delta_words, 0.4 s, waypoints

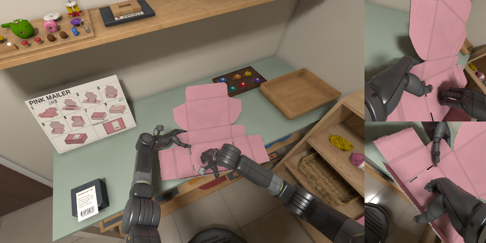R 94 783 309, 11 97 -19, -48 23 85, 86, tips 17 -6 123, 21 95 126, 4 95 125, -12 99 121, -28 99 105. L 0 755 434, 87 43 -23, -12 -26 -96, 39, tips 15 -21 125, 21 -79 126, 4 -72 126, -12 -73 122, -27 -75 109. Base. Camera 1640, -4 80 60, 100 4 0

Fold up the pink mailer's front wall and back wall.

R right 2 down 12 near 4 tipnear 3 tipright 2 open 10t501500500i502511498m501511500r500500500l500499500 L right 4 near 10 tipaway 4 cw 1 close 20t501500499i500522495m500500500r500500500l500500500 B500500500
